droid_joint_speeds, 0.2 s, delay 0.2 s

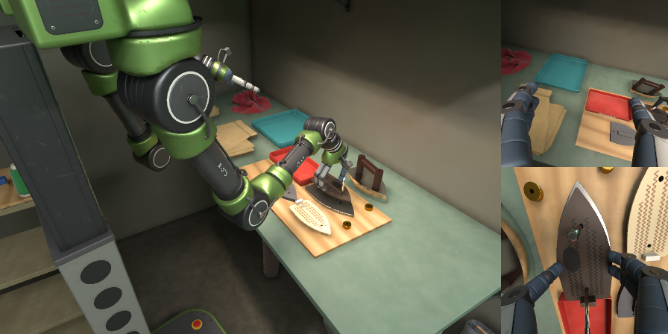R joints -10 19 91 -13 -71 -160, 638 -149 983, 1 0 -100, -99 17 -1, 63, tips 0 -39 145, 12 40 147, -12 41 147. L joints 14 9 142 52 -100 90, 550 223 1259, 82 0 -58, 0 -100 1, 126, tips 0 75 145, 12 -74 147, -12 -74 147. Torso joints 729. Base. Camera -109 -708 1646, 49 68 -55, 79 -61 -4

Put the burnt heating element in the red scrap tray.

[0.01, 0.03, 0.04, 0.01, -0.07, -0.02, 0.62, 0.000, 0.000, 0.000, 0.000, 0.000, 0.000, 0.000, 0.000, 0.000, 0.00, 0.00, 0.00, 0.00, 0.00, 0.00, 0.00, 0.000, 0.000, 0.000, 0.000, 0.000, 0.000, 0.000, 0.000, 0.000, 0.000, 0.000, 0.000, 0.00]
